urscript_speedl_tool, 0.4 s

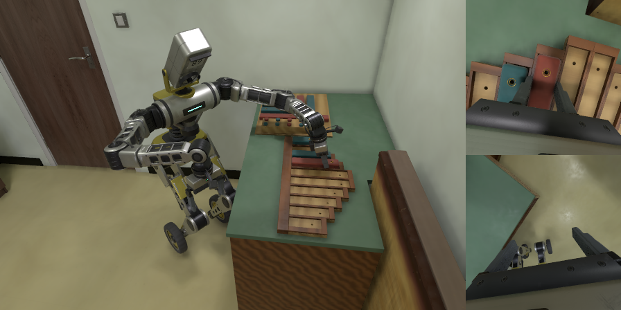R -141 753 763, 0 100 0, -77 0 -64, 110. L 343 833 1036, 30 95 -5, -17 0 -98, 43. Base. Camera 1652, -4 60 80, 100 7 0

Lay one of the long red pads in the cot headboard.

speedl(in_tool([0.000, 0.000, 0.000, 0.00, 0.00, 0.00]), a=5) # right
rq_move(0) # right
speedl(in_tool([0.000, 0.001, 0.002, 0.01, -0.01, 0.01]), a=5) # left
rq_move(132) # left
set_base([0.000, 0.000, 0.000])
